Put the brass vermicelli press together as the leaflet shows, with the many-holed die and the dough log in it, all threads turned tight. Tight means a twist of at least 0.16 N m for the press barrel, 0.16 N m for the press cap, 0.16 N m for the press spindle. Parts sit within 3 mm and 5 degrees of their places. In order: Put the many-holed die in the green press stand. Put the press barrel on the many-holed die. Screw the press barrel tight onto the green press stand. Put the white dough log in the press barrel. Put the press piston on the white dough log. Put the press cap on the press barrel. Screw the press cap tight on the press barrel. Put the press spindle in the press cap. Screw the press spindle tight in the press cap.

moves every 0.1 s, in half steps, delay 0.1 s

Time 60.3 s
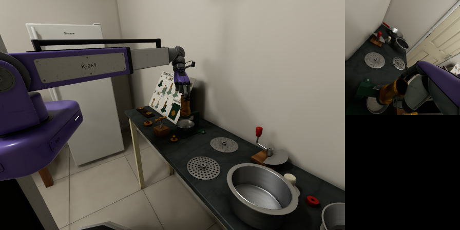C524 R515562443500600500519500402041t517518622i525574623m506574624r493528564l483531556e489512450

Rt499495500m500506499l500500505
R500498498500490500500t499498500i499504500r499502509l500501507
R500498498502454500500r499501506l500500505
R500498498502416500500t499501500l500501508
R498498496500398500500r500501503
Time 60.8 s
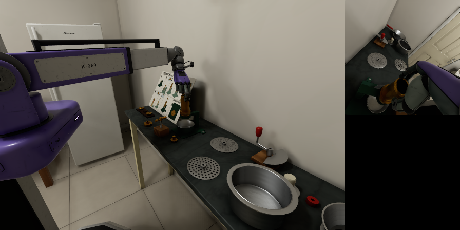C524 R515562443499600500540501408051t516514622i524581623m506581623r492529572l483531563e482512446

R498498496500394498500r500501503l500501506
R498498498502392498500r500501503
R500496498502392498500r499501503
R500496498502392498500l500501502
R498498496502394500500
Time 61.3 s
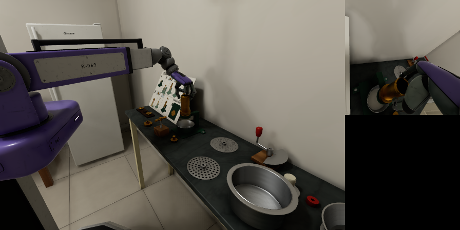C524 R515562443499600499598501479051t515515622i524581623m506581623r491531578l482532570e470512424

R498498496502394500500
R500496496504394500500
R502496496504394498500
R502496498504392500500
R502498498502392500500
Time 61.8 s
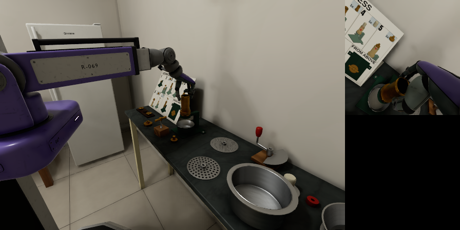C524 R514562443500600498574501567051t515515622i524581623m506581623r491531579l482532570e479512405

R502496498502392500500
R500496498504394502500
R500496498502394502500
R502498498502394502500
R502498498500392502500
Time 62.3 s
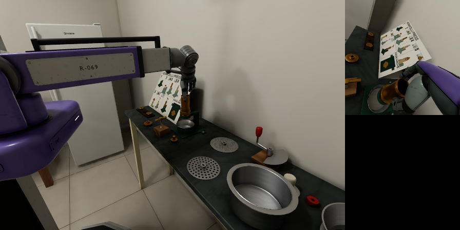C524 R514562443501600499478501598051t515515622i524581623m506581623r491531579l482532570e502512404

R502498498500392504500
R500496498500394504500t500501500i500501500m500498500
R500498498500394502500t500505500i500498500m500495500
R500498498500402502500t500508500i500494500m500492500
R500496498498440502500t500510500i500491500m500490500
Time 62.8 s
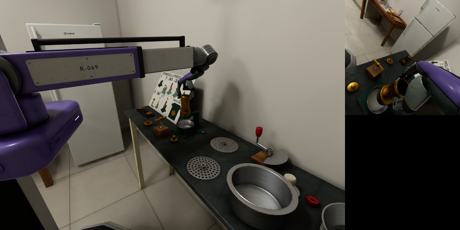C524 R515562443501600501409501540044t515518622i524579623m506576623r491531579l482532570e520512421

Rt500504500i500492500m500496500
Rt500496500i500496500m501500500
R498498498500512500500t501511497i499491499m500493498r500499497l501500498
R498498498500548500500t502525492i498485497m500486495r501499496l501499496
R500498496500584500500t502524493l502499496
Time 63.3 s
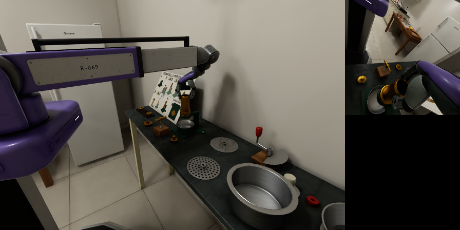C524 R515562443500600500408500538038t515519622i524572623m506573623r491531578l482532569e520512421

R500498496502602500500t502526492i498483496m499484495r500499496l502499496
R500498496502606500500t503529491i498481496m499482495r500499496l502500496
R500498496502608500500t504533488i497479495m499481494r500499496l501499496
R500498496500606498500t505536486i497478495m500479493r500499496l501499496
R500498496500606498500r500499496l500499496
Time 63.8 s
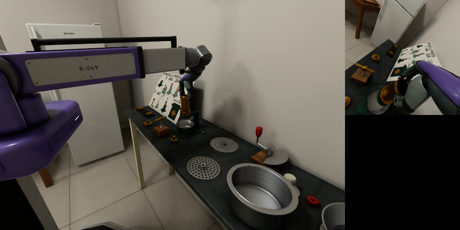C524 R515562444499600499483501599035t514521622i525571623m506572623r492529572l484530562e502512404

R500498496500606498500t505535486m500480492r500499496
R497498494500608498500t505532488i496480495m499481493r500499496l500500498
R497498494500606498500t504528490i496482495m498483494r500499496l500501498
R497498494500604498500t504524492i496484496m499485495r500500496
R497498494500606498500t503521494i497485497m499486496l500501499
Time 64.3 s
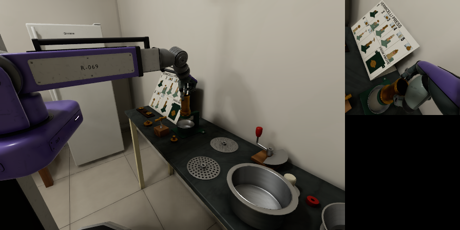C524 R515562443499600500570501571036t516521622i524572623m506572623r492528567l483531558e479512405

R496498496498606498500t502520494r500500497
R496498496498606498500t501522493i498482496m500485495r500500497
R498498496498604498500t500523493m500484495l501500500
R498498496498606498500t500524492i498481496m500484494r500501498
R498498496498606500500t501528491i497480496m499482494
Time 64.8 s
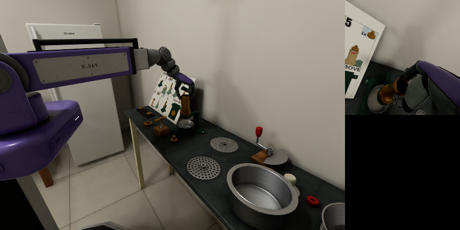C524 R515562443499600501600501494036t517521622i525572623m506572623r492528564l483531557e470512424

R496498496498608500500t501530489i497480495
R496498496498608500500i496480495
R496498498498604500500t500522494i497486497m500488496
R498498498498604502500t500507499i499496500m500497499r500500499
R498498498498594502500t500499500i501500500m500501500r500499500
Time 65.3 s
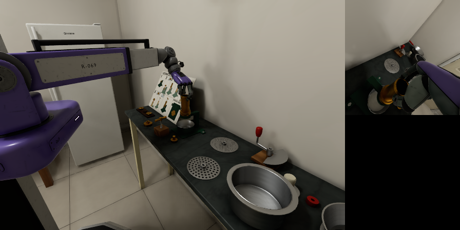C524 R515562443501600501544501410036t517520622i524572623m506572623r492529564l483531556e483512446

R498498498498560502500i501501500m500501500r500499500
R498498498i500501500m500501500r500500499
Rt500499500i500501500m500501500r500501499
Rt500497500i500503500m500503500
Rt499494499i499508499m500506499r499500503l500499504
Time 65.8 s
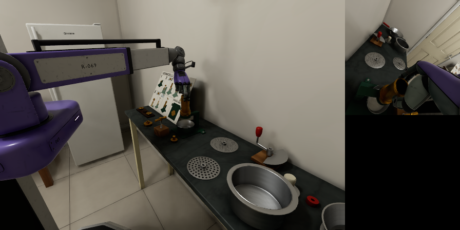C524 R515562443500600500519500402043t517517622i525575623m506575623r493529565l484531557e489512450

Rt499495500m500506500r499499506l499500508
R500498498500498500500t499498500i499505500r499501509l499500506
R500498498500466500500i499501500m501502500l499502509
R498498498500426500500t499501500i499499500
R498496496500400500500r500502505l500501506
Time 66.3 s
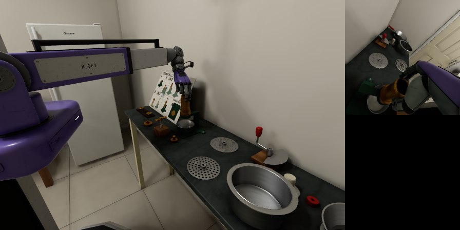C524 R515562443499600500551500414052t515514622i524581623m506581623r492530575l482532567e484512447

R498496496500394500500r500501503l500501504
R498498496502394498500l500501502
R498498498502392498500l500501502
R498498498502392498500
R498496498502392498500
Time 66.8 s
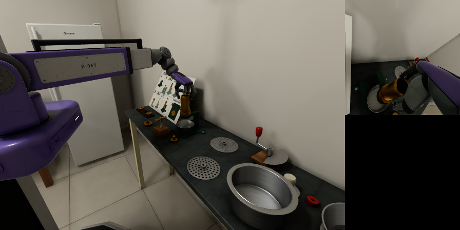C524 R515563443499600499600501492051t515514622i523580623m507581623r492531578l482533570e470512426

R500496496502392500500
R500496496502394500500
R500498496504394500500
R500498496504396500500
R502496496504394500500
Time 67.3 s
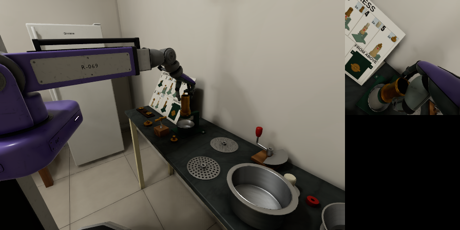C524 R514563443499600498571502570051t515514622i523580623m507581623r492531578l482533570e478512406

R502496498504392500500
R502496498502392500500
R502498498502392502500
R502498498502392502500
R500498498502392502500
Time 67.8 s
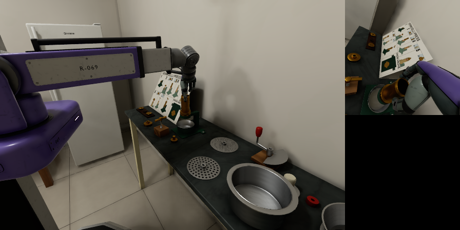C524 R515563443501600499483501599051t515514622i523580623m507581623r492531578l482533570e501512404

R500496498500394502500
R500496498500394502500i500498500m500499500
R500496498498392502500t500504500i500495500m500496500
R500498498498394502500t500508500i500491500m500492500
R500498498498428502500t500511500i500490500m500490500
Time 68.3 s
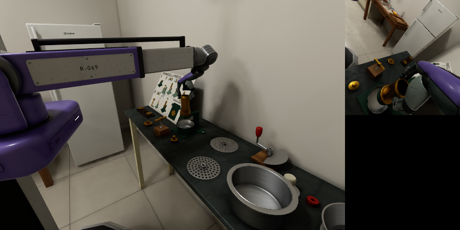C524 R515562443502600500410501544044t515517622i523576623m507577623r492531578l482533570e519512420

R500498498498470502500i500496500m500495500
Rt500498500i500499500m500499500
R500498498500504502500t501513496i499492499m499492497r500500497l501499498
R498498498500536500500t503527491i498484497m499484495r500499496l501499496
R500498498500576500500t503534487i498481496m499481493r500499496l502499496
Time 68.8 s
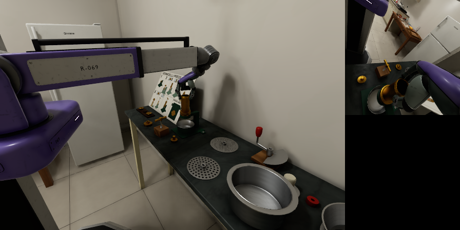C524 R515563443500600500409500541037t515521622i524572623m506573623r492531576l482532569e520512421

R500498496500600500500r500499496l502500496
R500498496502604500500t503535486i498478495m500478493r500499496l502500496
R498496496502606498500t504535486r500499496l501499496
R498498496502606498500r500499496l501499496
R500498496500606498500t505533487i497480495m499479492r500499496l501499496
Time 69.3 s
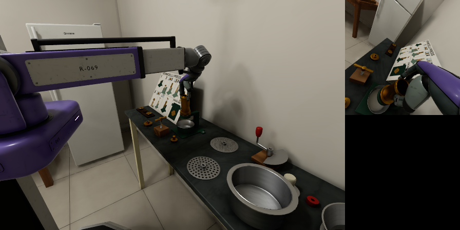C524 R515562443500600499477501597035t513521622i525571623m507573623r492529571l483531562e503512404

R500498496500608498500t506529489i497483496m498481493r500499496
R500498496500606498500t505526491i497485496m498483494r500499496l500500497
R497498494500606498500t505523493i497486497m499484495r500500496
R497498494500604498500t504522493m500485495
R498498496500606498500t503524493i497484497m500484495r500500497l500501499
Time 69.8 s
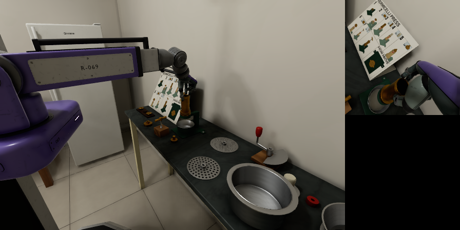C524 R515563443499600500573501569036t516522622i525572623m506573623r492528566l483530558e480512405

R498498496500606498500t502525491i497482496m500483494
R496498496498606498500t502527491i497481496m500482494r499501497
R496498496498606498500t502528490
R498498496498606498500t502530489i497479495m499480493
R498498496498606500500r500500499
